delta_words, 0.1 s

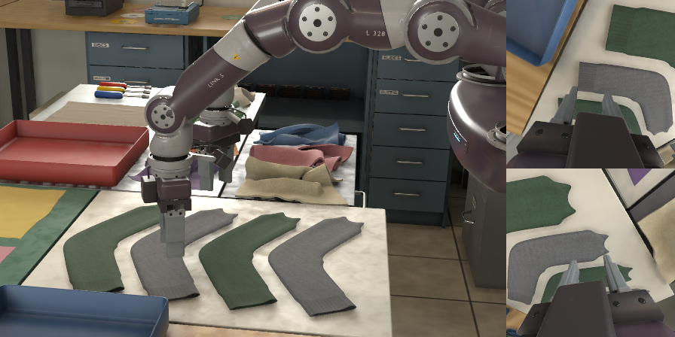R -64 569 1483, 0 100 0, 60 0 80, 48. L -123 565 1184, 0 100 0, -26 0 96, 48. Base. Camera 1456, 1 34 94, 100 -2 0

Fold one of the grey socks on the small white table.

R down 21 L down 21 away 1 B500500500
